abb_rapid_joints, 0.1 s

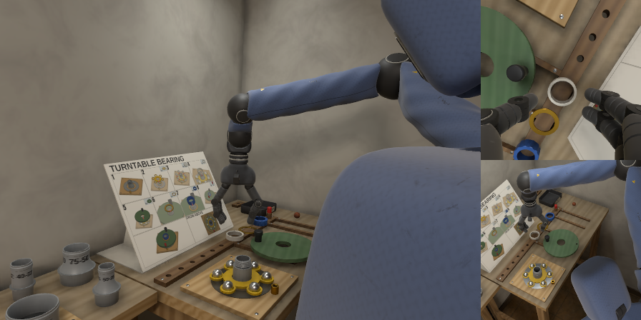R joints 123 13 -116 93 -71 31 103, 782 31 82, -1 0 -100, 43 90 0, 68, tips 0 -46 177, 15 45 178, -15 44 178. Torso joints 491. Base. Camera -158 345 417, 94 -32 -15, -32 -95 4
MoveAbsJ [122.8,12.8,-116.0,92.8,-70.7,31.3,103.4], vmax, fine, tool0;
g_MoveTo 67.8;
Set_thumb [0.0,-45.9,176.7];
Set_index [15.2,44.5,177.8];
Set_middle [-15.2,44.2,178.2];
Set_torso [491.4];
Set_base [0.0,0.0,0.0];

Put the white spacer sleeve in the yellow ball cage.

MoveAbsJ [122.5,12.9,-116.0,93.1,-70.5,30.6,103.5], vmax, fine, tool0;
g_MoveTo 68.3;
Set_thumb [0.0,-46.2,176.8];
Set_index [15.2,44.9,177.8];
Set_middle [-15.2,44.5,178.3];
Set_base [0.1,0.0,0.0];
